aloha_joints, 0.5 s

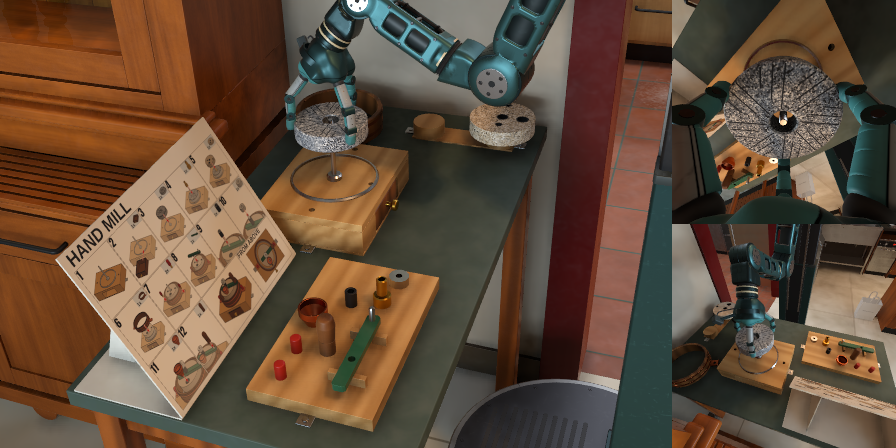R joints 7 14 105 17 -82 157, 506 -20 992, 0 -1 -100, -94 -34 0, 127, tips 0 -72 153, 61 35 153, -62 36 153. Torso joints 817. Base. Camera -81 1331 1785, 33 -75 -57, -93 -36 -6
[0.117, 0.240, 1.835, 0.289, -1.436, 2.732, 0.86, 0.000, -0.072, 0.153, 0.061, 0.035, 0.153, -0.062, 0.036, 0.153, 0.817, 0.000, 0.000, 0.000]

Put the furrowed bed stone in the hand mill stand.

[0.118, 0.183, 1.623, 0.313, -1.175, 2.647, 0.76, 0.000, -0.013, 0.144, -0.009, -0.006, 0.127, 0.010, -0.008, 0.126, 0.817, 0.000, 0.000, 0.000]
